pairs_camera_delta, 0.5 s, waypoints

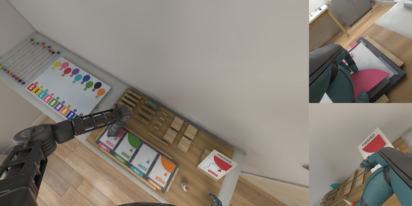R 242 496 590, -73 -57 37, 67 -68 28, 96, tips 16 -12 123, 24 106 124, 6 106 126, -10 40 66. L -249 183 834, -1 34 94, 68 -69 25, 29, tips 17 -17 107, 16 -77 108, 6 -45 64, -11 -42 57. Base. Head 3 69. Camera 874, 0 -36 -93

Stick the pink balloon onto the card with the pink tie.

R: position x=+0 y=+0 z=+0 thumb thumb_x=+0 thumb_y=+0 thumb_z=+0 index index_x=+0 index_y=+0 index_z=+0 middle middle_x=+0 middle_y=+0 middle_z=+0 ring ring_x=+0 ring_y=+0 ring_z=+0 | L: position x=-1 y=+2 z=+11 rotation rx=+3.0 ry=-2.4 rz=+0.6 grip=-15 thumb thumb_x=+0 thumb_y=-3 thumb_z=+0 index index_x=+0 index_y=+4 index_z=-1 middle middle_x=+0 middle_y=+0 middle_z=+0 ring ring_x=+0 ring_y=+0 ring_z=+0 | base forward=+0 left=+0 turn_left=+0.0 | head pan=-0.1 tilt=+0.0
